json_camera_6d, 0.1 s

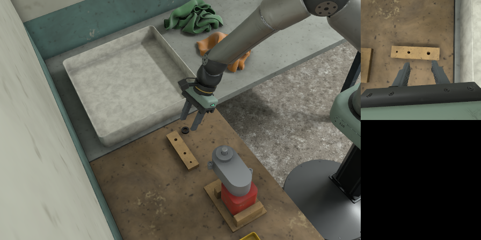R 28 6 1111, -33 79 51, -59 -60 54, 46. Camera 987, -9 -61 -79
{"arm": {"position": [0.028, 0.006, 1.111], "rotation": [-0.735, 0.124, -0.667, -0.592, -0.597, 0.542], "gripper": 0.046}}

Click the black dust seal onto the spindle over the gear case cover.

{"arm": {"position": [0.020, 0.007, 1.144], "rotation": [-0.804, 0.041, -0.593, -0.460, -0.675, 0.577], "gripper": 0.046}}
